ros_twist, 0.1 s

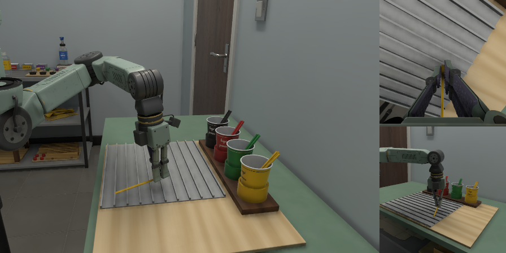R 611 -39 60, 13 -1 -99, 46 -88 7, 7. Base. Camera 539 -736 455, 20 92 -35, 98 -20 4

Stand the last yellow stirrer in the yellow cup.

twist: {linear: {x: 0.000, y: 0.000, z: 0.012}, angular: {x: 0.00, y: 0.00, z: 0.00}}
gripper: {position: 0.008}
cmd_vel: {linear: {x: 0.000, y: 0.000}, angular: {z: 0.00}}
